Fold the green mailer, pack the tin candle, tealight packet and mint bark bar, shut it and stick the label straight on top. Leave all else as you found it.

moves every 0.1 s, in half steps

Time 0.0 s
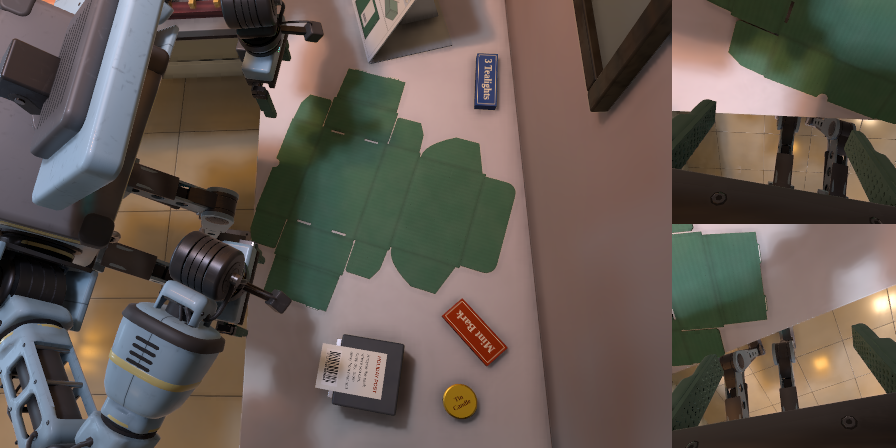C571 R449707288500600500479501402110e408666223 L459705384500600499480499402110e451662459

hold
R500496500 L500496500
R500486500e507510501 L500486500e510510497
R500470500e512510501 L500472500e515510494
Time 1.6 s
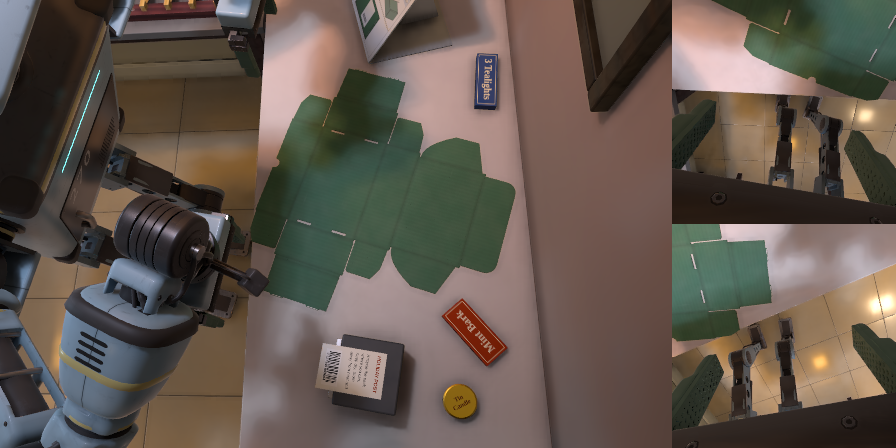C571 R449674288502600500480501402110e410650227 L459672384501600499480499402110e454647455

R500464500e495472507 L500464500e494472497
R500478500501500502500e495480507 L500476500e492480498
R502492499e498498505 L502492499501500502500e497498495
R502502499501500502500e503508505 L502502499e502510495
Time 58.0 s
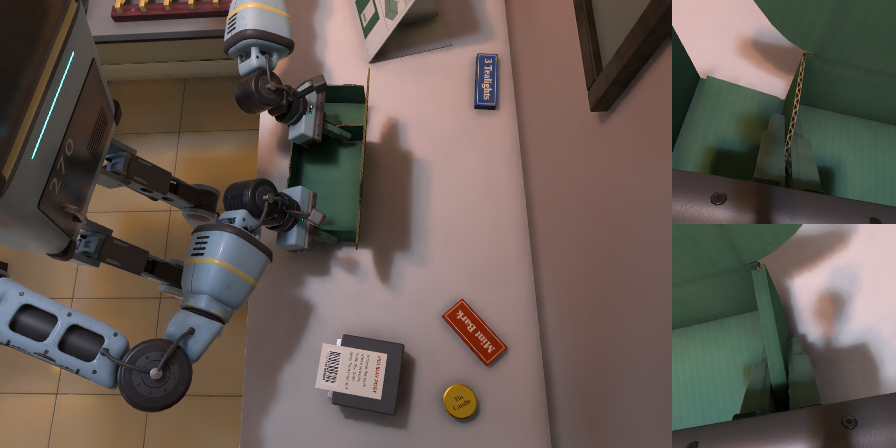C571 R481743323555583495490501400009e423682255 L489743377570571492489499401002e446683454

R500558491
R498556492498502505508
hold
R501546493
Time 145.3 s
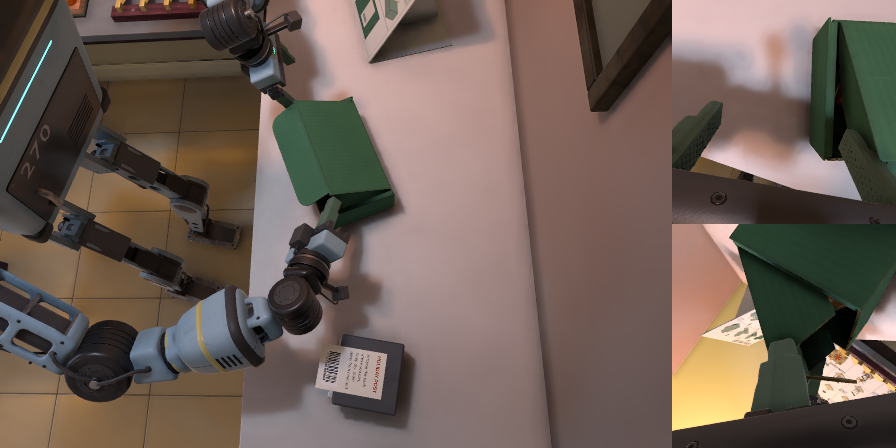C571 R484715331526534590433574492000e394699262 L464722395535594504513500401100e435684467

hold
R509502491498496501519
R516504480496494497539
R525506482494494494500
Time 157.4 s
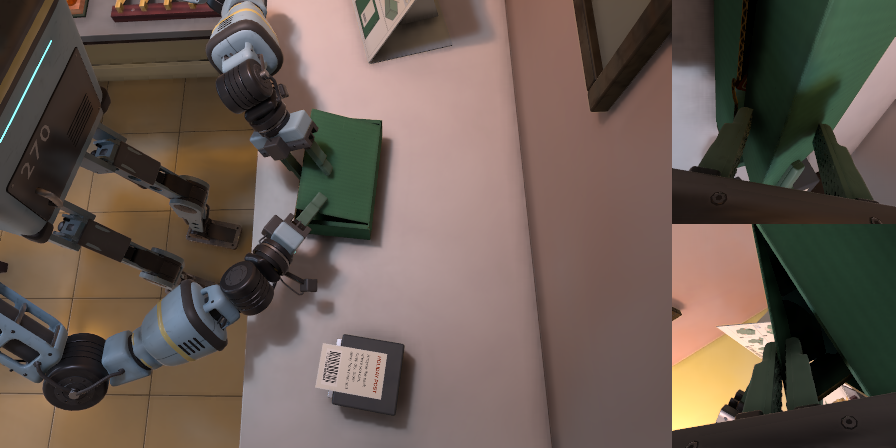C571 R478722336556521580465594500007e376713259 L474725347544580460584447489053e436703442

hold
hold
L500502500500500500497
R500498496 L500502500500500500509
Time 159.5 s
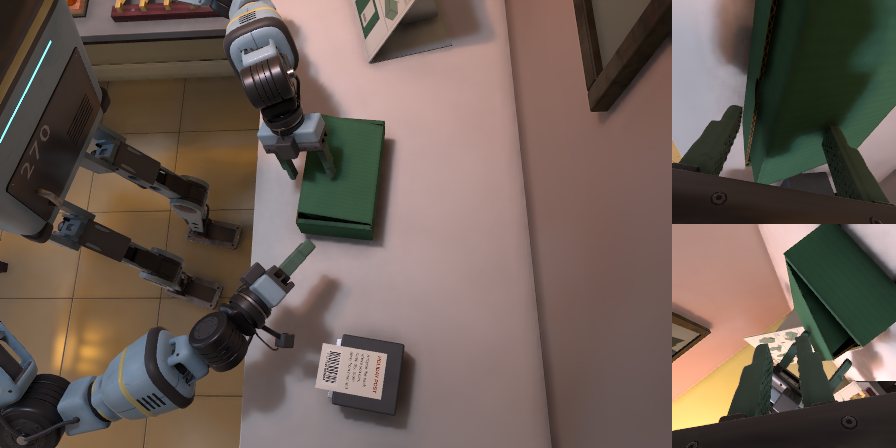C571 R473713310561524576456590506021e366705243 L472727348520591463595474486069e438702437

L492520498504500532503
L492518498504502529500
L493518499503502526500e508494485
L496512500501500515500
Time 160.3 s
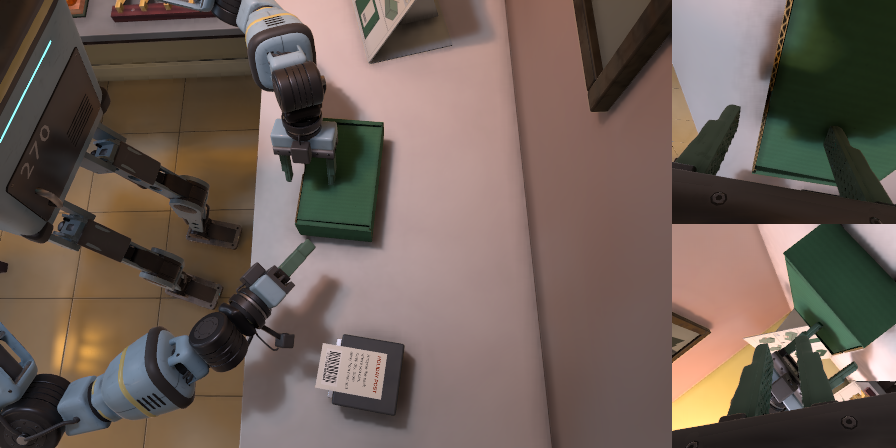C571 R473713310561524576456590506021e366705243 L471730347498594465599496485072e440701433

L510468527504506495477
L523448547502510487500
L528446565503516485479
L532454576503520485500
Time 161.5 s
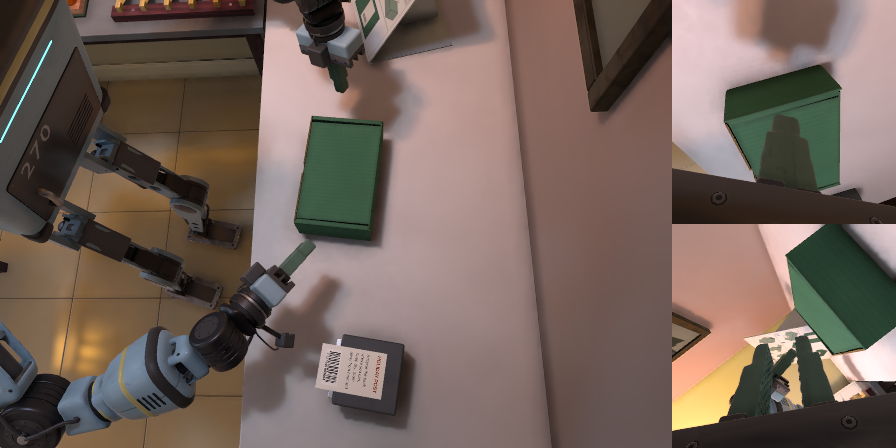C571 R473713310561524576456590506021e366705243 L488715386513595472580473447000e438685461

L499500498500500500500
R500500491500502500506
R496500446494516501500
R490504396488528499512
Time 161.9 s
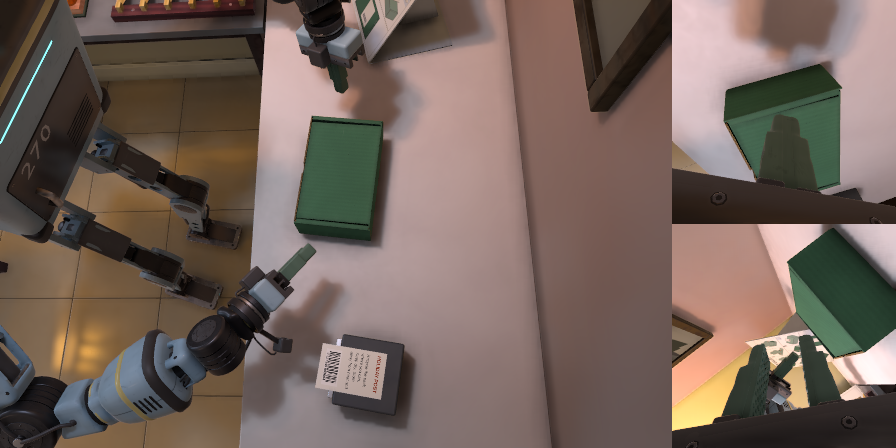C571 R473713305564526572456590507027e364703240 L488715386513595472580473447000e438686461

R487510373487530500500
R487520373489526501505
R486528376489524501500
R488538380489524501504e451478476
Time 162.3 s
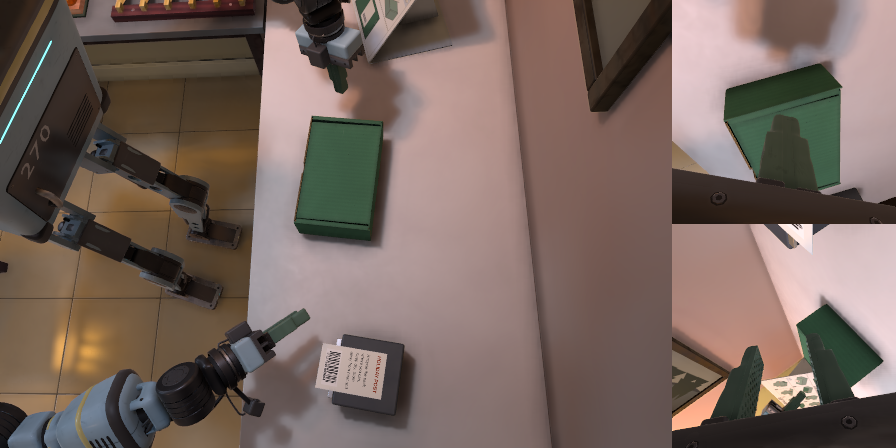C571 R469717277578532554457590508038e351697232 L488715386513595472580473447000e438686461

R488548384489524501500
R487554396491520500500
R492538438496512500500
R499514480497504499500
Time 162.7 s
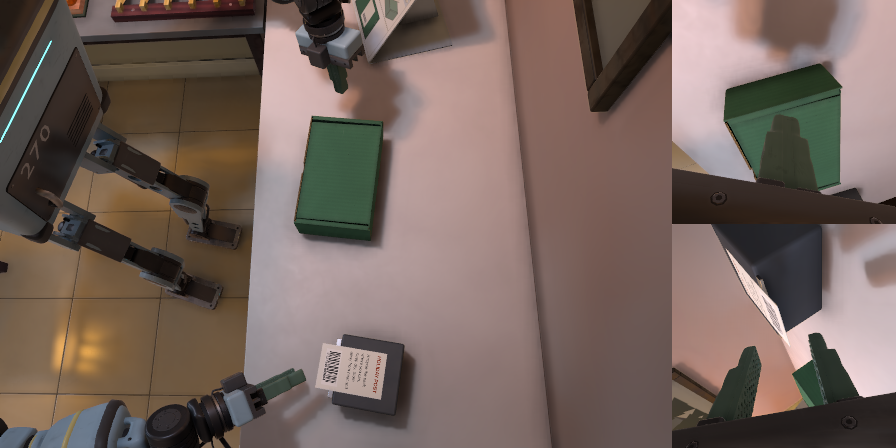C571 R467727256584535541458590509042e344697230 L488715386513595472580473447000e438686461

R502500499
hold
hold
hold
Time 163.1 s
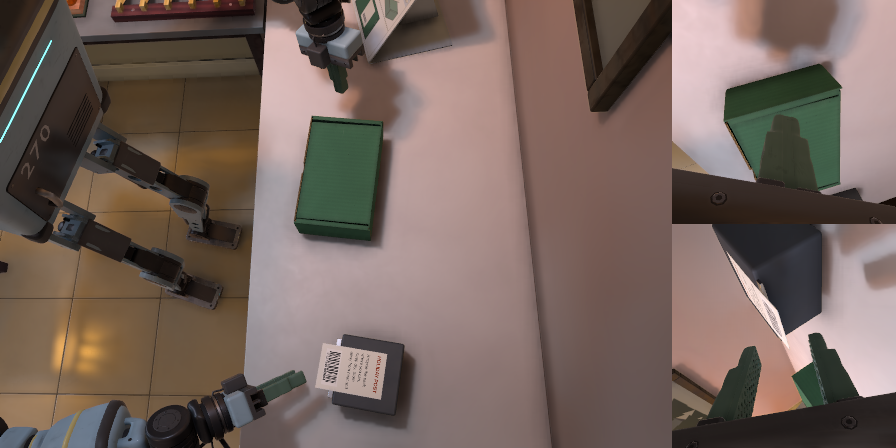C571 R467727256585535540459591508042e344697230 L488715386513595472580473447000e438685461

R524504507
R546508514
R550510516
R539506513
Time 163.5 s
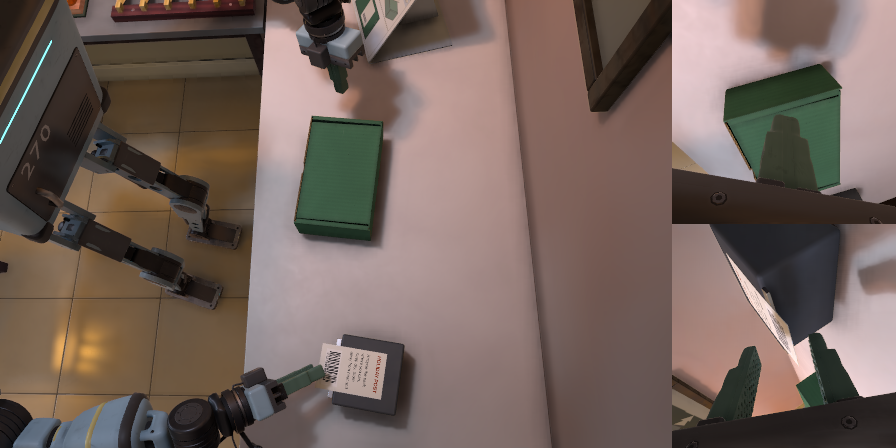C571 R476728259584535541459591508042e351700233 L488715386513595472580474447000e438685461

R520502507 L500500500
hold
hold
R500500500500500500460
R500500500500500500460
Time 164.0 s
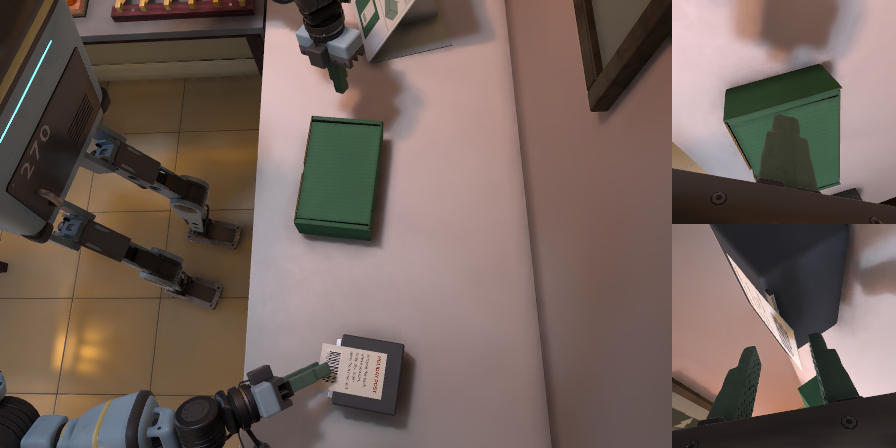C571 R477728260584535540459591508042e354700234 L488715386513595472580473447000e438685461

R500500500500500500460
R500500500500500500472
hold
hold
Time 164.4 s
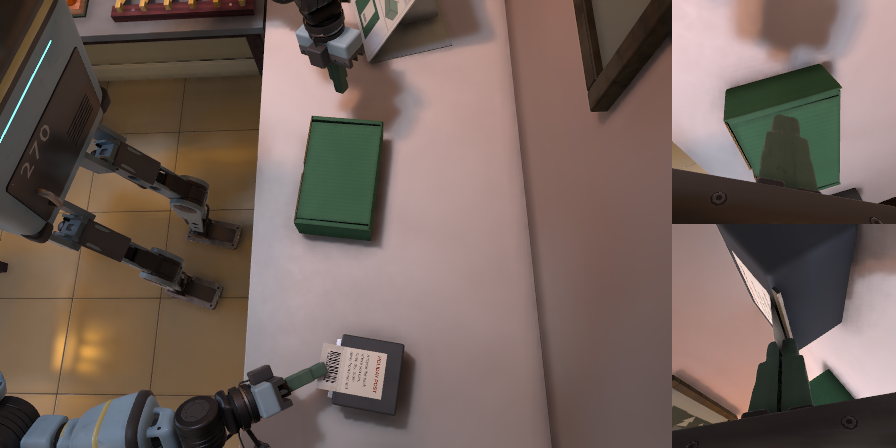C571 R478727260585534540460591508000e354700234 L488715386513595472580473447000e438685461

hold
hold
R502490499
R508470498
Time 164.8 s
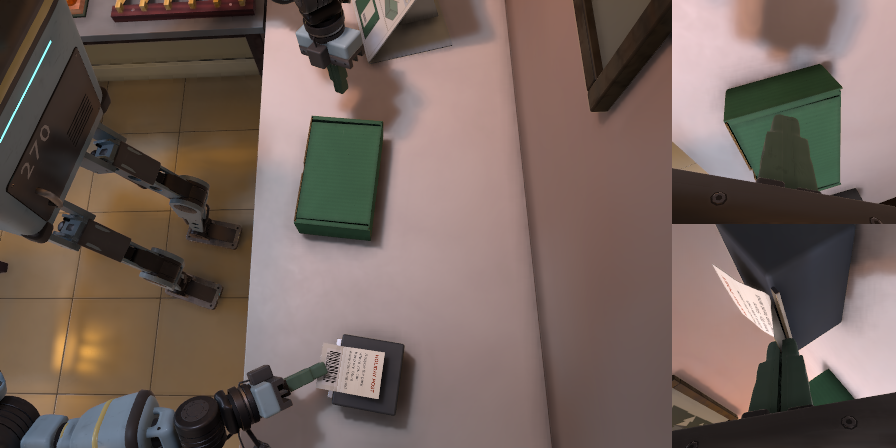C571 R478727260585534541459591508000e354700234 L488715386513595472580474447000e438686461

R516450496
R520448496
R520446496
R517444498
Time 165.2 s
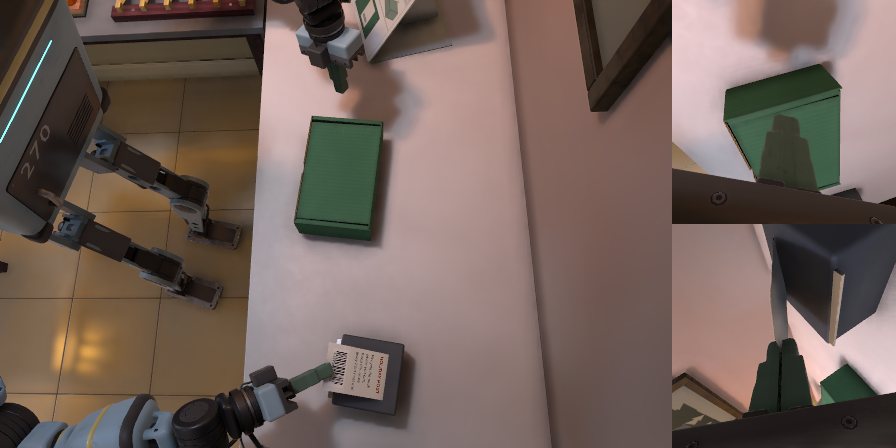C571 R482715259584535541459591508000e358695232 L488715386513595472580473447000e438685461

R504440503e506466481
R491440514
R490456544
R495478575
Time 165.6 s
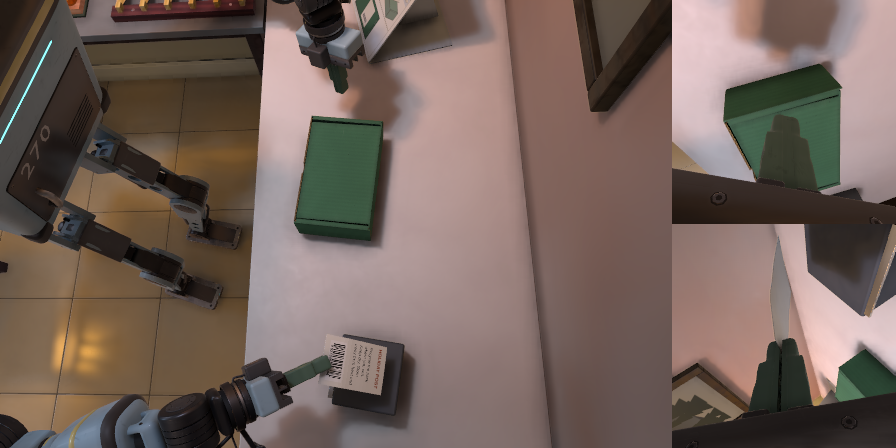C571 R481703263584535541458591508000e358689228 L488715386513595472580473447000e438686461

R500492589
R500494589
R497498588
R497498588500498500500
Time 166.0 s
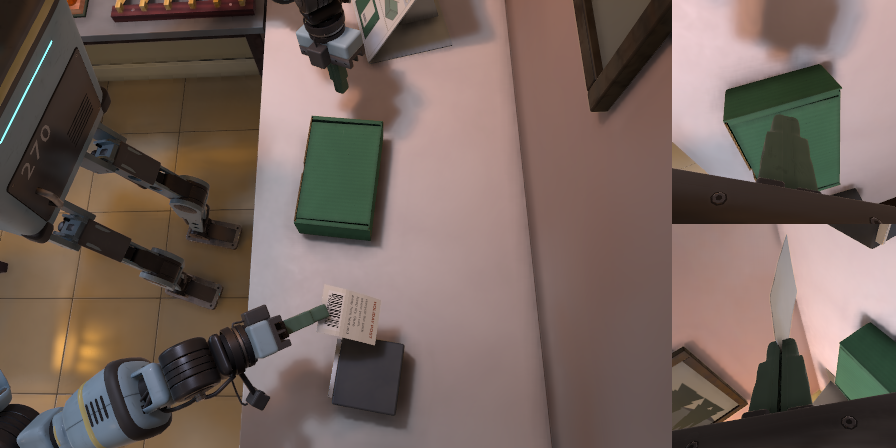C571 R481702283584535541458591507000e363694233 L488715386513595472580473447000e438686461

R499500587
R499502587
R500504589e529538546
R500504589502498499500e530534547
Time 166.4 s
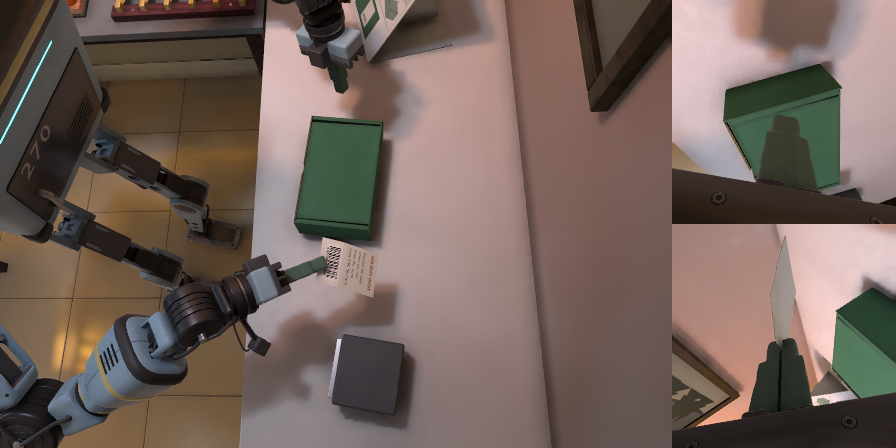C571 R480702303584535542458591507000e369702242 L488715386513595472580473447000e438685461

R497506588e528536553
R497508588e528536557
R499510587e528534560
R497512588e525532564
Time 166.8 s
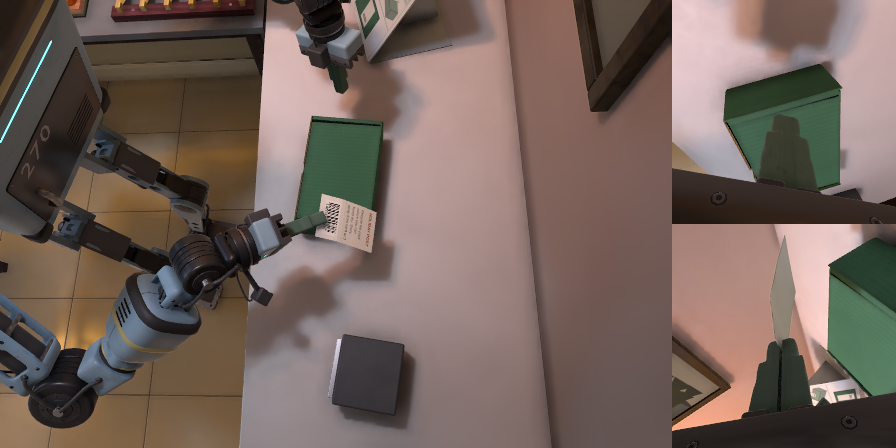C571 R480704322583535543458591507000e375710254 L488715386513595472580474447000e438686461

R499514587500498500500
R499518587
R498524585
R497524579e511522562
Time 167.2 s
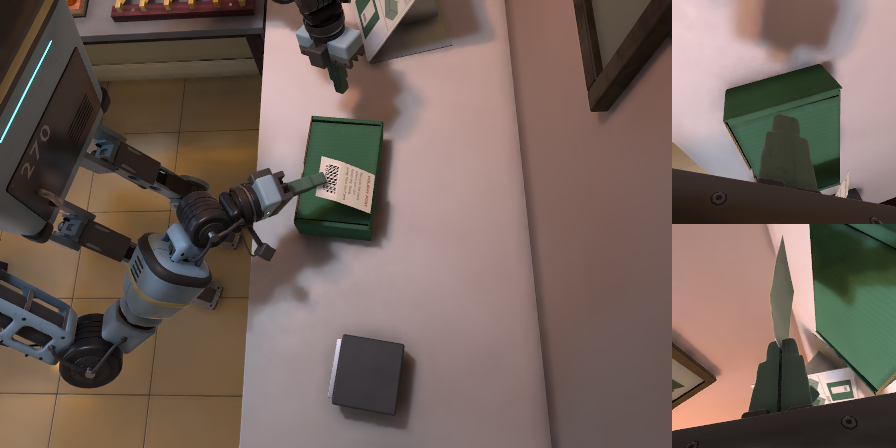C571 R480708342583535544458591507000e379717270 L488715386513595472580474447000e438686461

R498516547
R499504514
hold
hold
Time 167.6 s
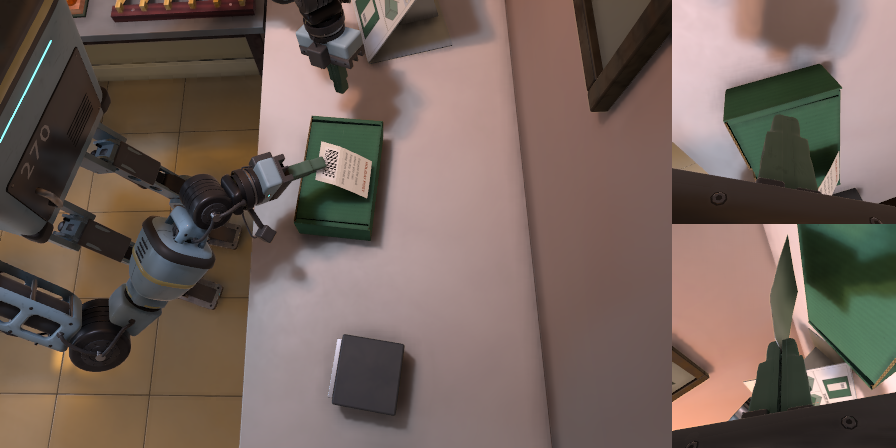C571 R479710348583535544458591507000e380718274 L488715386513595472580473447000e438685461

R498518501 L503506471
R495536503 L505512441
R488542502 L506512426
R482536501 L505512429
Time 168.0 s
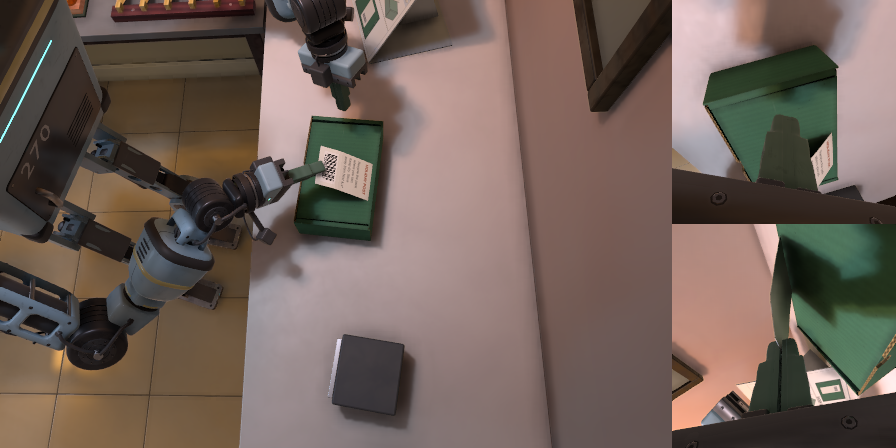C571 R478716348583535544458591507000e377721275 L489717376513595472580474447000e442688452

R481536503 L504512432
R484538504 L506512431
R488540502e480510497 L506512431
R491538500 L505512429500502500500
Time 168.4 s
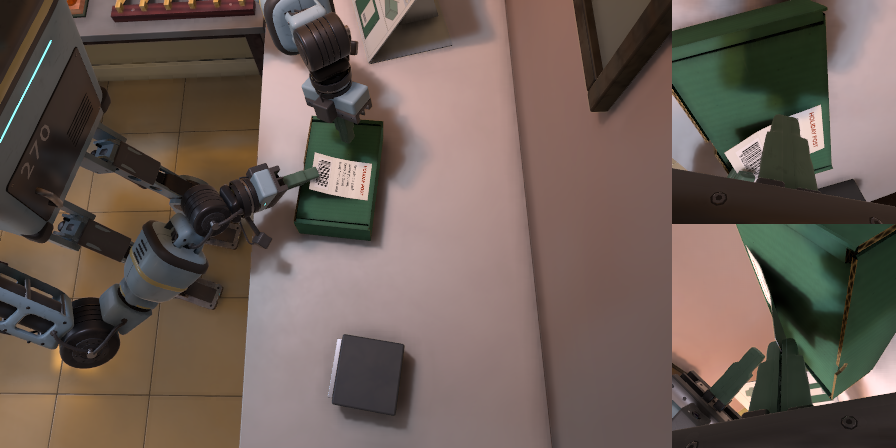C571 R475724349583535544458591507000e371724276 L491719360513595472580474447000e446690439

R495524498 L505512429
L504512436
L502506462
L501504488
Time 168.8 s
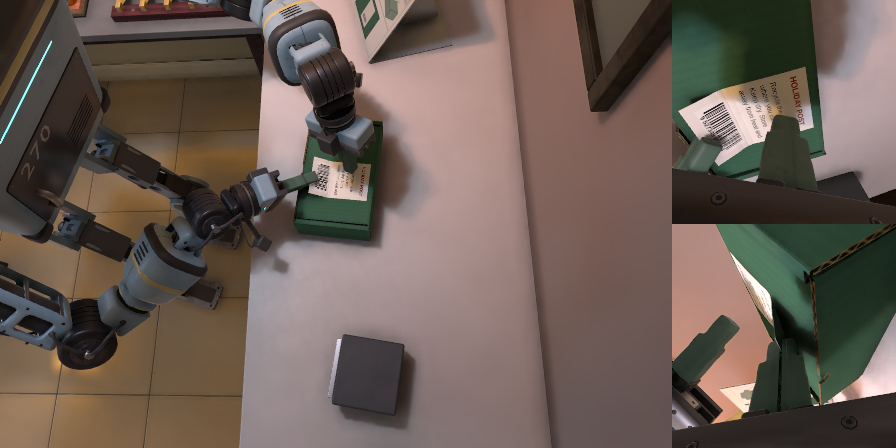C571 R474727349583535544458591507000e370725276 L492721348513595472580474446000e448690427

L500500500
hold
L500504500
L500528500
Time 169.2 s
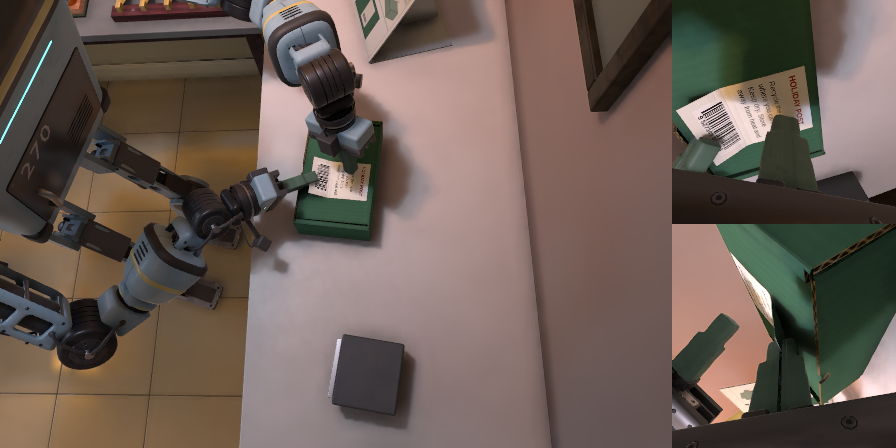C571 R474727349583535544458591507000e370724276 L492722347513595472580473446000e447690427

L500550500e491514505
L500548500
L500530500
L498516501
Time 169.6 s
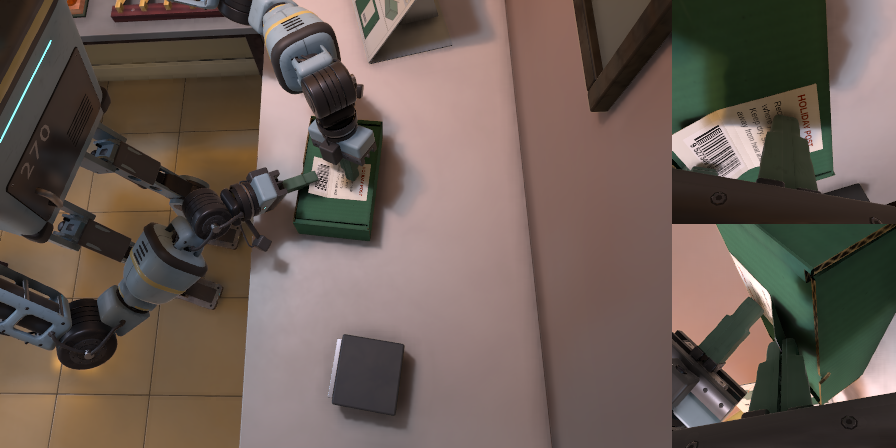C571 R474727349583535544458591507000e370724276 L492730347513595472580473446000e446693428

hold
hold
R498496501500500500513
R496492502
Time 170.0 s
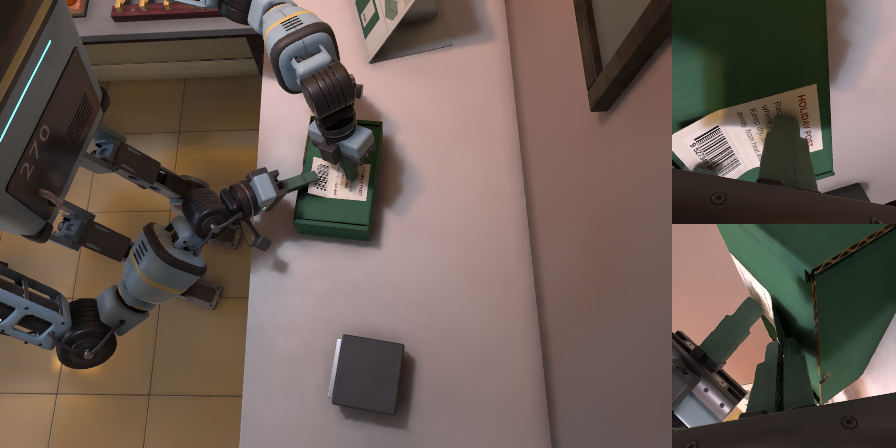C571 R474727349583535543458591507010e370724276 L492730347513595471580473446000e446693428

R480490504
R458494507500498500508
R442488497
R437484484501500502519
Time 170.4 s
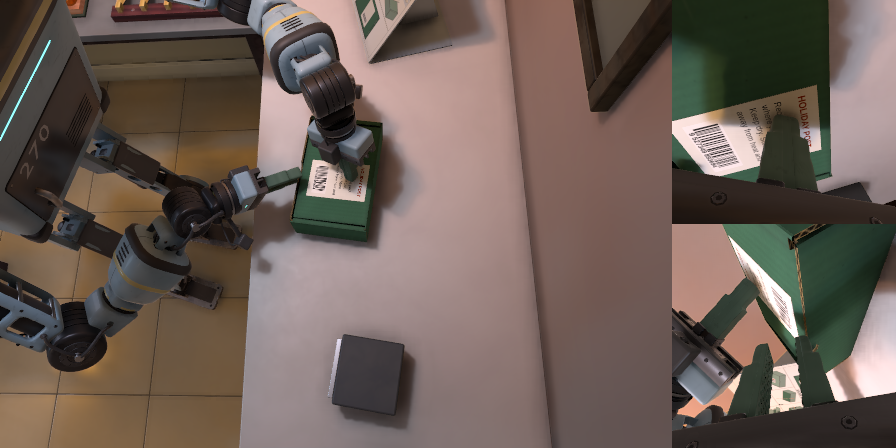C571 R464725349583535544458591507028e364726275 L491730347513595471580473446000e446693428

R435478467e452500458
R439472458e456494448
R464482472e473494467
R491494491
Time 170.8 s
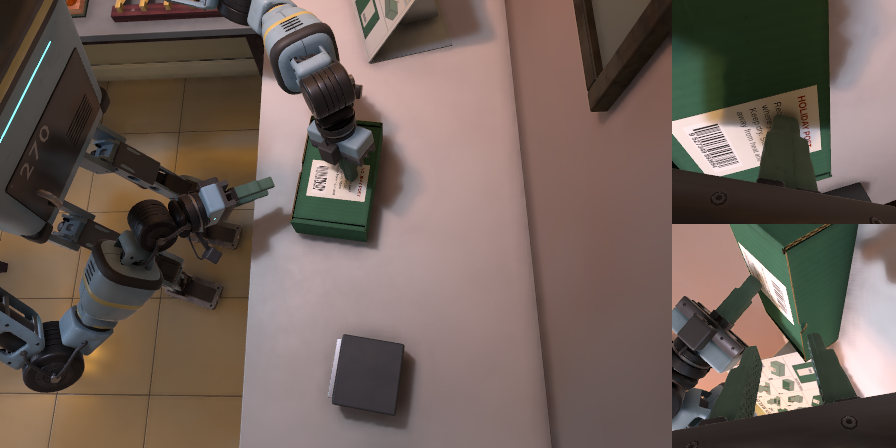C571 R453720342583535544458590507040e355726267 L491730347513595471580473446000e446693428

R503498501
L501514502
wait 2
R504500500
hold
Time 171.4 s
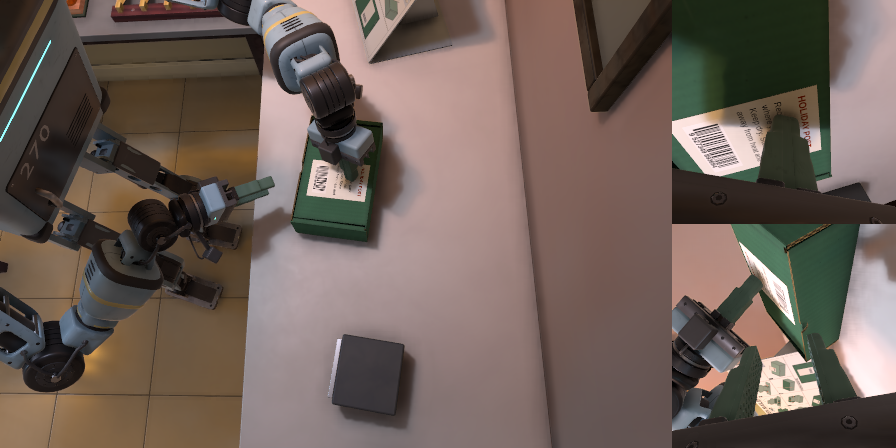C571 R453720342583535544458590507040e355726267 L492730347513595471580473446000e446693428

hold
hold
L490500503
R502502499 L478490505
L467490506
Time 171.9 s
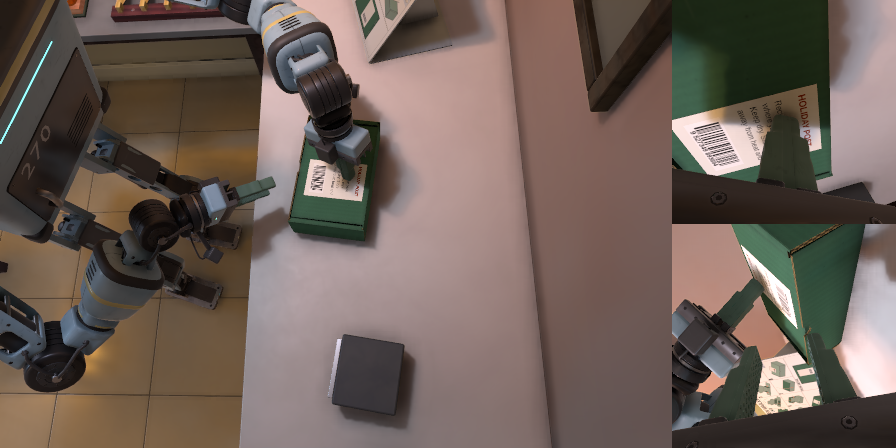C571 R454721342583535544458590507040e355726266 L489729348513595472580473446000e446693429

L461500507
L472514503
L488522502
hold
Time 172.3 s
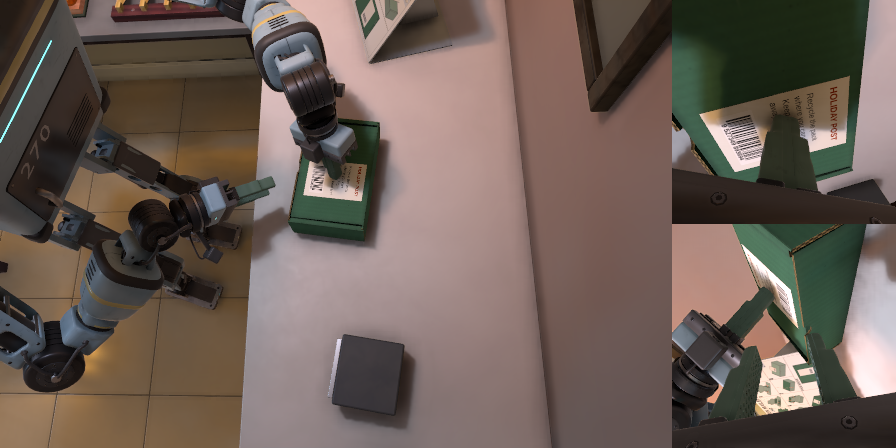C571 R454720342583535544458591507040e355726266 L484730349513595471580473446000e444696432

L496512502
L486500503
L473488505
L464490506
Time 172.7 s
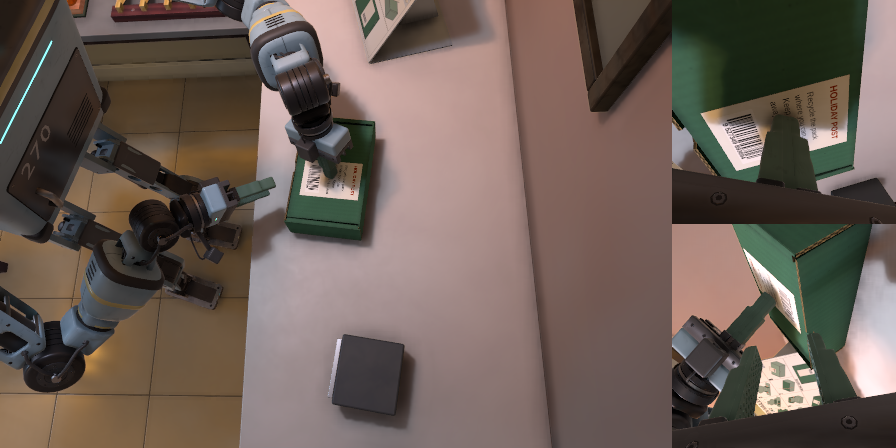C571 R454721342583535544458590507040e355726266 L480729349513595472580473446000e443696433

R500498500 L458500507
L471516504e491508514
L488522502e495504507
hold
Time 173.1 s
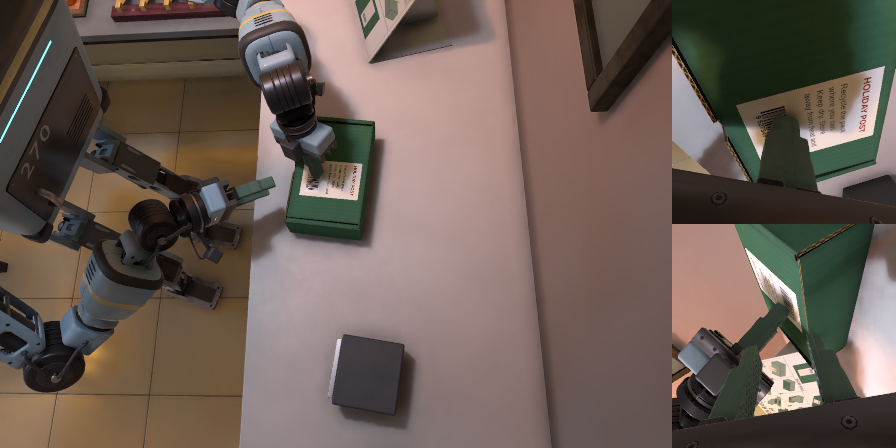C571 R454720342583535544458591507040e355726266 L474730350513595471580473446000e442697436

L498512501
L498512501
hold
hold
R492490502500500500520 L500482504
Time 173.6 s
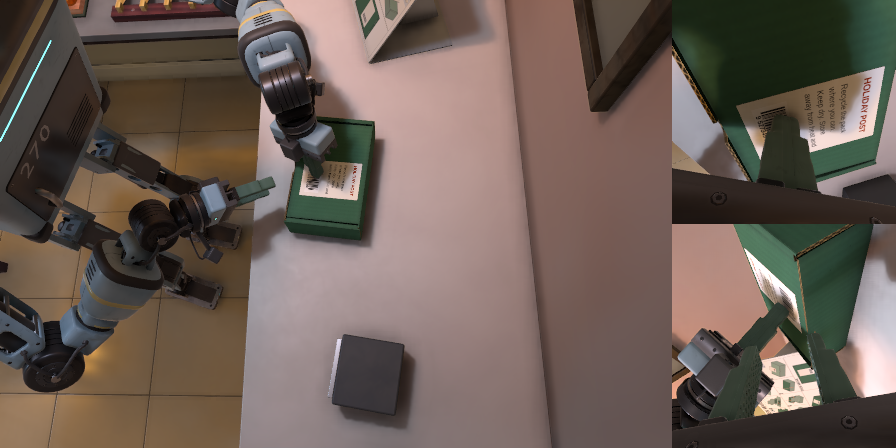C571 R453720342583535544458590507040e355726266 L474730350513595472580473446000e442697436

R481480503500500500540 L501452515501500502520
R477476503 L509440543
R479480502 L512450573500500500540
R488488502 L516458589
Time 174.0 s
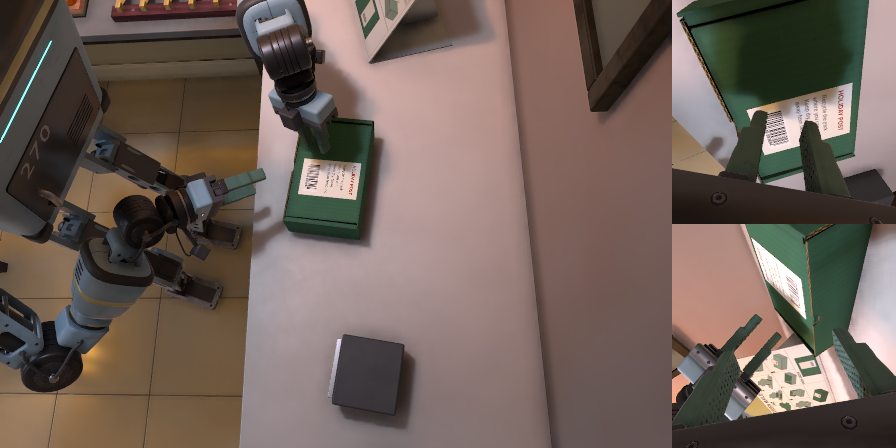C571 R449715343583535544458590507080e354726267 L476719362513595472580473446036e443693443

L518462593500500500531e489470576
L518464593e484466577
L518464593500500500526
L516466593
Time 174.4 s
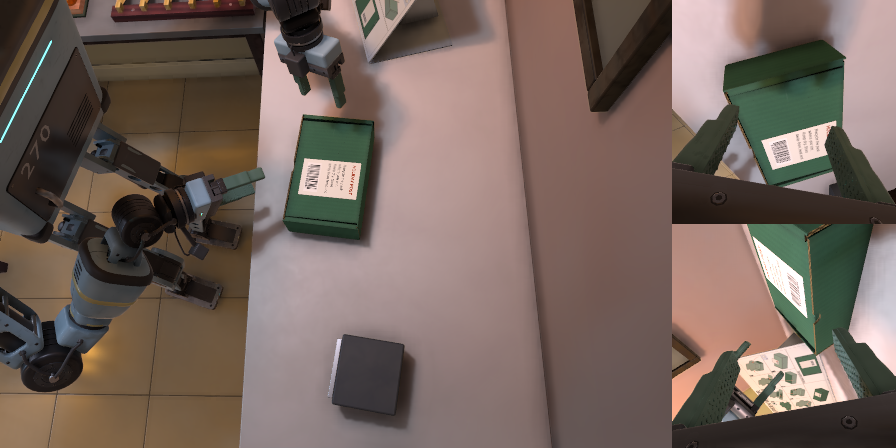C571 R449715343583535544458590507080e354726267 L480711383513595472580473446080e439686460

L513468588
L509480554
hold
hold
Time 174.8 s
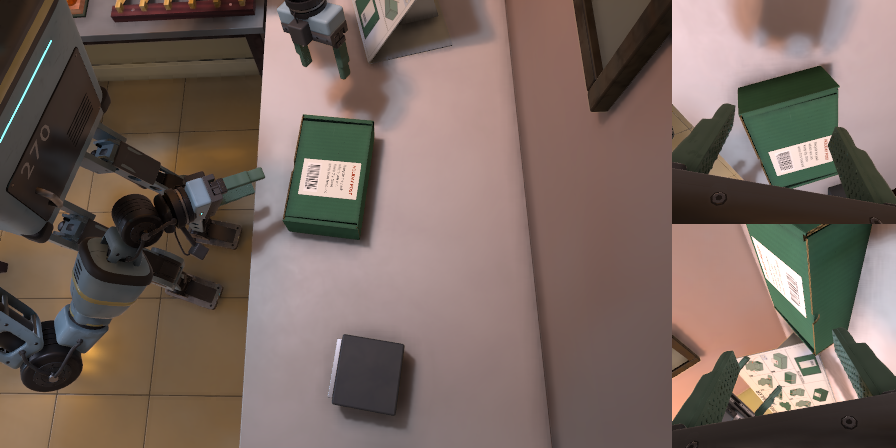C571 R449715343583535544458590507080e354726267 L481707392513595472580473446081e435682468

hold
L500500500
hold
R498500501
R498500501
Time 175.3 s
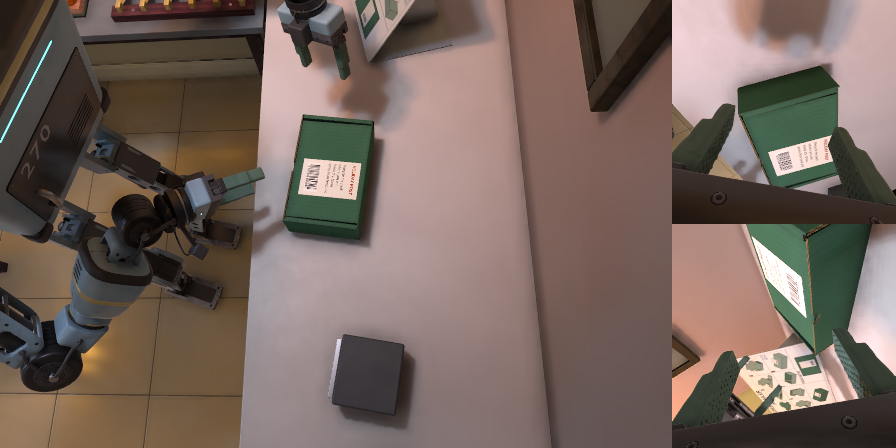C571 R449715343583535544458590507080e354726267 L481707392513595472580473446081e435682468

hold
hold
R493496483 L489516458500500500480
R487494464 L476530417500500500460
R484494454e482480453 L471536400500502500500
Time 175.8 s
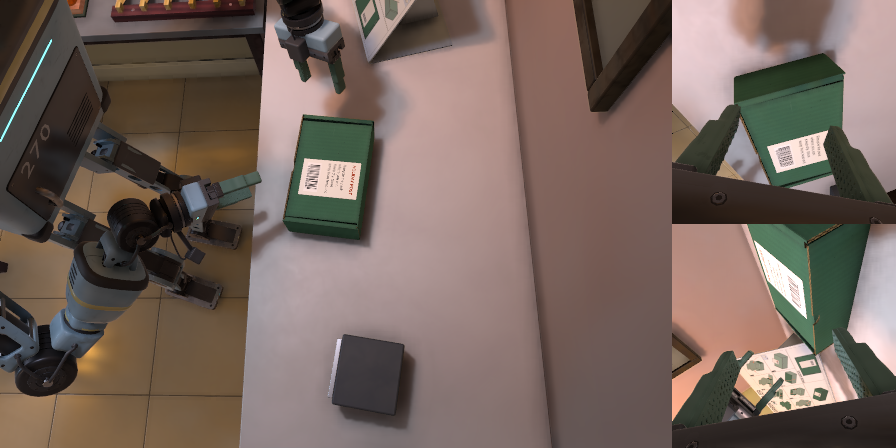C571 R447715339583535544458590507080e351725263 L479710384513595472580473446065e438686462

R485492456 L472534401500502500460
R486492457 L473536403500500500470
R486492462 L472536406500500500470
R489496476 L474536409e512520430
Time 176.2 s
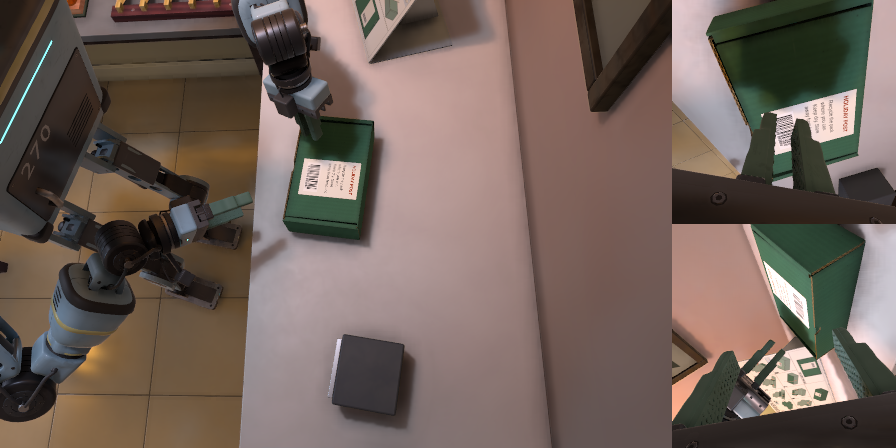C571 R444713330583535544458590507080e347720254 L473718362512595472580474445007e442693445

L476538417500502500493
R500500500 L484544445
L491552475
L499542494
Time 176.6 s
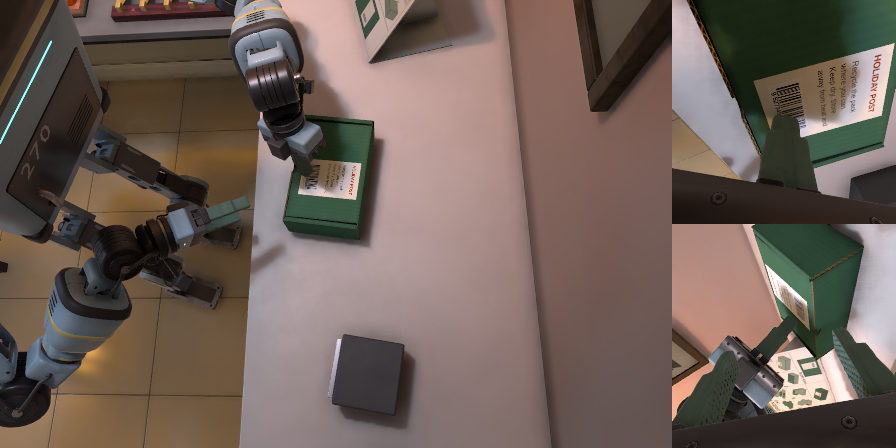C571 R443713329583535544458590507080e346720253 L469728349512595472579474445000e442698435

L500530500
L500516500
hold
hold
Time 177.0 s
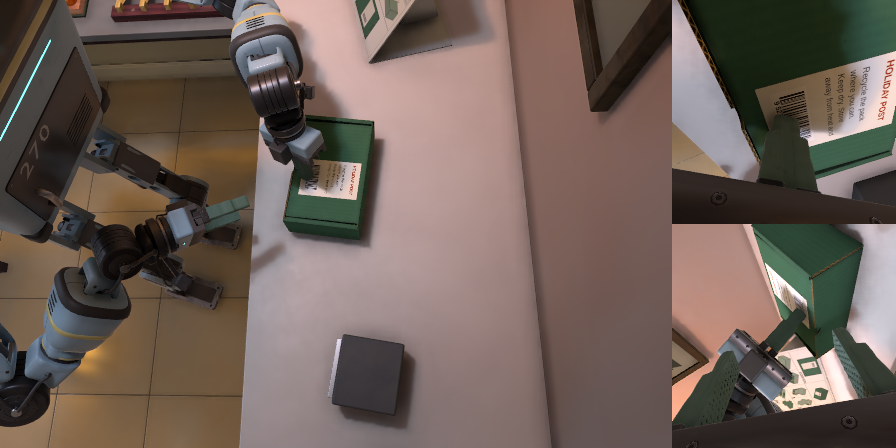C571 R443713329583535544458590507080e346720253 L469731349513595471579473445000e441699436

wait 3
R504500498
hold
R504500498
hold
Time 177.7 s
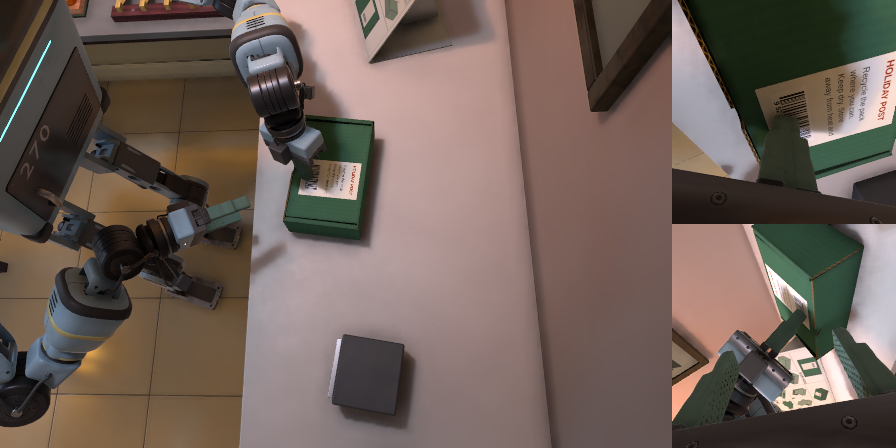C571 R444713329583535544458590507080e346720253 L469731349513595472579473445000e441699436

hold
hold
L498494501
L500476504501500502510
L504452516500500500509
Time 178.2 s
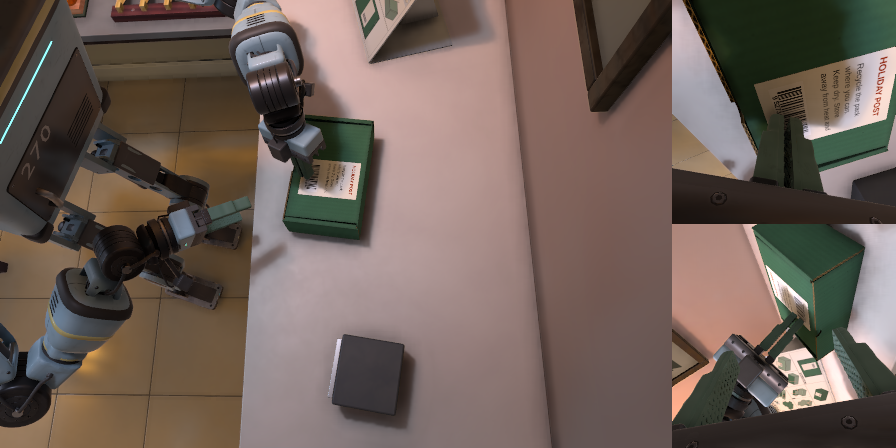C571 R444713328583535544458590507080e346720253 L469727350512595472579474445010e442698435

L507442535500500500522
L510450561e504472550
R500502500 L514464581500500500526e493472572
L517470591e485474578
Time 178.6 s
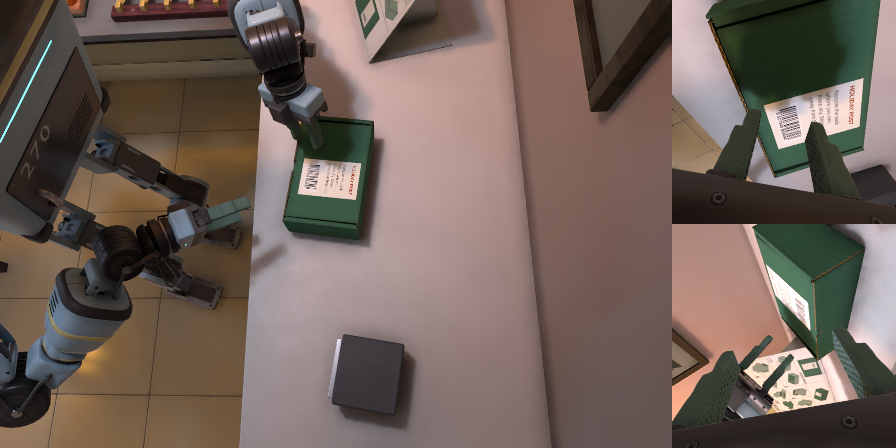C571 R444713328583535544458590507080e346720253 L472717364512595472579473445044e442692446

L517470591498500501522e483474577
L517470591
L517470591500500500522
L515470592
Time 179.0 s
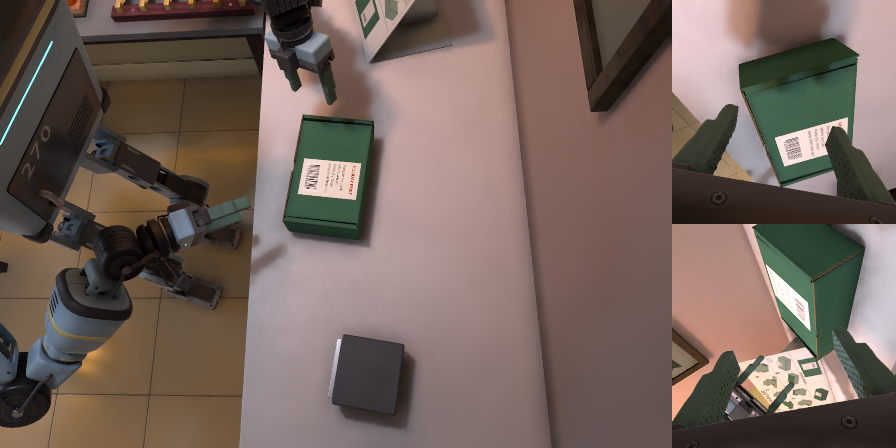C571 R444713328583535544458590507080e346720253 L475710384512595471579473445080e437686463

L513472584
L510482552
hold
hold
